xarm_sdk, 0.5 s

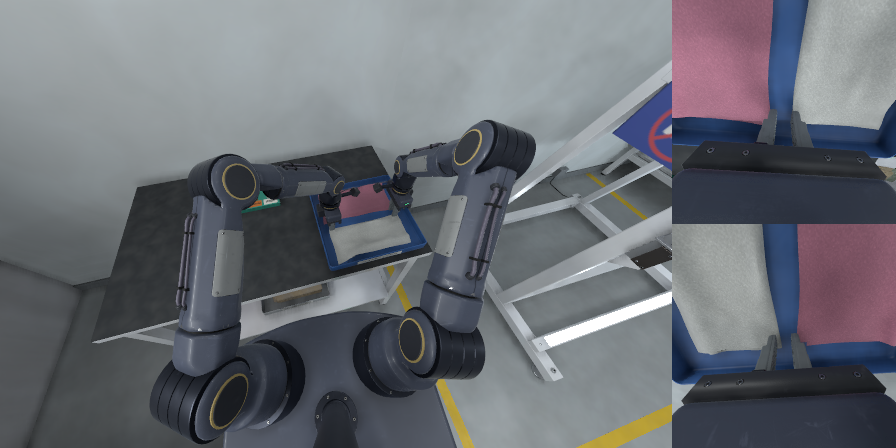R 529 -320 783, 0 0 -100, 99 11 0, 20. L 505 -73 784, 0 0 -100, -99 -10 0, 20. Base. Camera 44 -13 1474, 55 -9 -83, -17 -99 0
right.set_servo_cartesian([529.1, -320.0, 783.4, -180.0, -0.1, 96.3])
right.set_gripper_position(155)
left.set_servo_cartesian([505.4, -72.5, 784.3, 180.0, 0.0, -84.2])
left.set_gripper_position(154)
base.move(0.0, 0.0, 0.0)

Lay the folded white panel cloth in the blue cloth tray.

right.set_servo_cartesian([531.4, -320.3, 802.1, -180.0, -0.1, 96.3])
left.set_servo_cartesian([507.3, -72.6, 803.2, 180.0, 0.1, -84.2])
